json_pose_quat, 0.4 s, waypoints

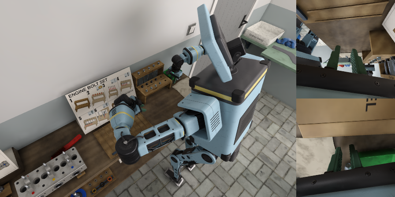R 438 -171 28, -1 0 -100, 100 7 -1, 19. L 367 250 108, -16 -67 -72, 91 -38 16, 26. Base. Camera -86 753 1002, 42 -50 -76, -71 -70 7
{"right": {"position": [0.438, -0.171, 0.028], "rotation": [0.001, -0.682, -0.732, 0.003], "gripper": 0.019}, "left": {"position": [0.367, 0.250, 0.108], "rotation": [0.265, 0.789, 0.488, -0.263], "gripper": 0.026}, "base": [0.000, 0.000, 0.000]}

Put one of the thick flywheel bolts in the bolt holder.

{"right": {"position": [0.433, -0.207, 0.048], "rotation": [-0.030, -0.706, -0.707, -0.023]}, "left": {"position": [0.366, 0.250, 0.108]}}
